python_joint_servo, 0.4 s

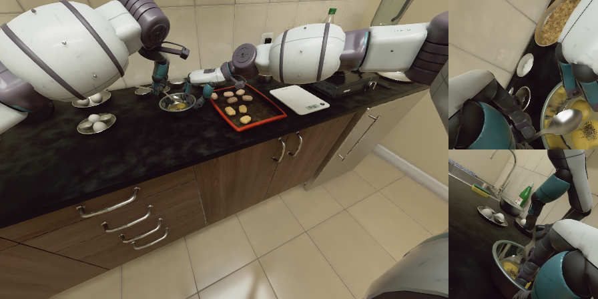R joints -40 125 66 98 142 -23 -53, 824 -152 41, 21 36 -91, 47 78 42, 1, tips 22 46 153, 30 67 154, 6 68 154. L joints 122 19 -74 89 46 -92 35, 875 -37 104, 12 35 -93, -94 35 1, 5, tips 21 -45 153, 34 -70 155, 9 -70 154. Torso joints 284. Camera 250 -32 374, 63 -28 -72, -40 -91 0
right.servo_j([-0.697, 2.174, 1.156, 1.718, 2.485, -0.402, -0.918])
right.gripper.move(0.001)
right.move_thumb(0.022, 0.046, 0.153)
right.move_index(0.030, 0.067, 0.154)
right.move_middle(0.006, 0.068, 0.154)
left.servo_j([2.128, 0.323, -1.287, 1.551, 0.797, -1.602, 0.614])
left.gripper.move(0.005)
left.move_thumb(0.021, -0.045, 0.153)
left.move_index(0.034, -0.070, 0.155)
left.move_middle(0.009, -0.070, 0.154)
torso.move(0.284)

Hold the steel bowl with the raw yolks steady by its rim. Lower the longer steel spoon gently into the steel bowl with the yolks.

right.servo_j([-0.697, 2.175, 1.156, 1.719, 2.485, -0.401, -0.918])
right.gripper.move(0.000)
right.move_thumb(0.022, 0.054, 0.151)
right.move_index(0.030, 0.062, 0.152)
right.move_middle(0.006, 0.065, 0.153)
left.servo_j([2.116, 0.289, -1.327, 1.554, 0.764, -1.612, 0.672])
left.gripper.move(0.000)
left.move_thumb(0.021, -0.051, 0.151)
left.move_index(0.033, -0.067, 0.154)
left.move_middle(0.009, -0.066, 0.153)
